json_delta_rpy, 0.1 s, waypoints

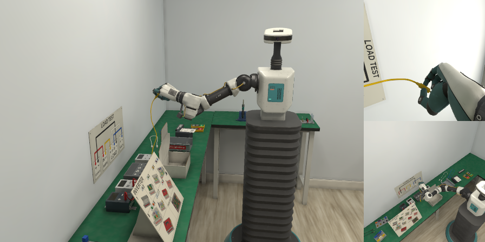R 285 -656 517, -60 -76 -24, 44 -57 69, 0, tips 18 35 106, 19 55 108, 7 45 63, -10 43 56, -22 42 51. Base. Camera 2020 -213 920, -94 -16 -30, -17 99 -1

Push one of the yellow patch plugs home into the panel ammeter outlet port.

{"arm": {"position": {"x": 1.5, "y": 1.2, "z": -9.9}, "rotation": {"roll": 0.6, "pitch": -0.1, "yaw": 0.0}, "thumb": {"thumb_x": 1.6, "thumb_y": 14.0, "thumb_z": -7.0}, "index": {"index_x": 4.0, "index_y": -15.0, "index_z": -11.9}, "middle": {"middle_x": -0.1, "middle_y": 0.0, "middle_z": 0.6}, "ring": {"ring_x": -0.2, "ring_y": -0.7, "ring_z": 0.3}, "little": {"little_x": 0.6, "little_y": 0.0, "little_z": 1.0}}, "base": {"forward": -0.2, "left": 0.0, "turn_left": 0.0}}
